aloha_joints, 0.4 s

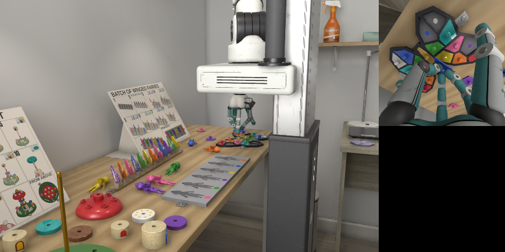R joints 68 40 131 3 8 -66, 195 -332 69, 1 0 -100, 100 -9 1, 8, tips 0 -11 145, 95 -31 142, 7 10 145, -7 10 145, -98 -32 141. Torso joints 765. Base. Camera -257 1154 407, 42 -88 -21, -91 -42 -2
[1.189, 0.707, 2.290, 0.046, 0.137, -1.144, 0.05, 0.000, -0.011, 0.145, 0.095, -0.031, 0.142, 0.007, 0.010, 0.145, -0.007, 0.010, 0.145, -0.098, -0.032, 0.141, 0.765, 0.000, 0.000, 0.000]

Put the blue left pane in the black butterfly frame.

[1.372, 0.764, 2.361, 0.040, 0.009, -1.187, 0.00, 0.000, 0.002, 0.136, 0.091, -0.030, 0.144, 0.000, -0.001, 0.137, 0.001, -0.001, 0.137, -0.100, -0.033, 0.140, 0.765, 0.000, 0.000, 0.000]
